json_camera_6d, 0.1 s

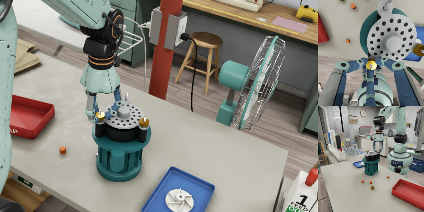R -155 21 832, -13 80 58, 65 51 -56, 21, tips 0 -18 146, 16 10 146, -17 8 146. Base. Camera 733, 13 -81 -58
{"arm": {"position": [-0.155, 0.021, 0.832], "rotation": [0.752, -0.304, 0.585, 0.646, 0.515, -0.564], "gripper": 0.021, "thumb": [0.000, -0.018, 0.146], "index": [0.016, 0.010, 0.146], "middle": [-0.017, 0.008, 0.146]}, "base": [0.000, 0.000, 0.000]}

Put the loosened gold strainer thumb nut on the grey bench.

{"arm": {"position": [-0.155, 0.020, 0.832], "rotation": [0.328, -0.520, 0.789, 0.935, 0.297, -0.194], "gripper": 0.006, "thumb": [0.000, -0.008, 0.142], "index": [0.005, 0.002, 0.140], "middle": [-0.005, 0.003, 0.141]}, "base": [0.000, 0.000, 0.000]}
